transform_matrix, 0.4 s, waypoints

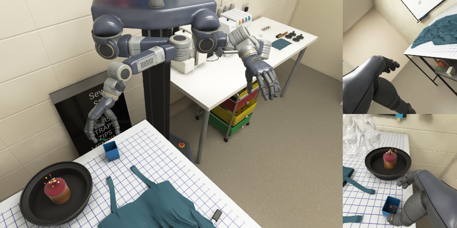R 459 -236 117, 48 15 -87, 30 -95 0, 69, tips 15 5 124, 24 88 125, 6 90 125, -10 40 66, -21 39 60. L 438 329 234, 47 16 -87, -87 -8 -49, 96, tips 15 12 123, 21 -106 124, 4 -106 125, -13 -107 122, -28 -104 102. Camera 1033 -87 777, -70 11 -71, 15 99 1
right matrix: 0.827 0.298 0.477 0.459 0.257 -0.955 0.151 -0.236 0.500 -0.003 -0.866 0.117; gripper: 0.069; thumb: 0.015 0.005 0.124; index: 0.024 0.088 0.125; middle: 0.006 0.090 0.125; ring: -0.010 0.040 0.066; little: -0.021 0.039 0.060
left matrix: 0.151 -0.867 0.475 0.438 -0.984 -0.084 0.159 0.329 -0.098 -0.491 -0.866 0.234; gripper: 0.096; thumb: 0.015 0.012 0.123; index: 0.021 -0.106 0.124; middle: 0.004 -0.106 0.125; ring: -0.013 -0.107 0.122; little: -0.028 -0.104 0.102

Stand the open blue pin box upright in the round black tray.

right matrix: 0.827 0.298 0.476 0.468 0.257 -0.955 0.151 -0.234 0.500 -0.003 -0.866 0.091; gripper: 0.065; thumb: 0.015 0.007 0.125; index: 0.024 0.087 0.125; middle: 0.006 0.088 0.125
left matrix: 0.150 -0.867 0.475 0.439 -0.984 -0.084 0.159 0.329 -0.099 -0.491 -0.866 0.234
